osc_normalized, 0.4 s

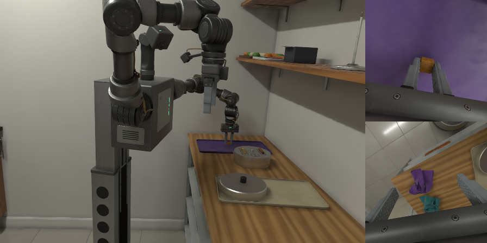R 377 -399 465, 0 0 -100, 0 100 0, 110. L 408 622 39, 0 0 -100, -97 -25 0, 23. Base. Camera 468 -1245 624, -19 95 -24, 98 21 5

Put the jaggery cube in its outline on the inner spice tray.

[0.000, 0.000, 0.000, 0.000, 0.000, 0.000, -1.00, 0.222, -0.373, 0.339, 0.000, 0.000, 0.000, 0.63, 0.000, 0.000, 0.000]
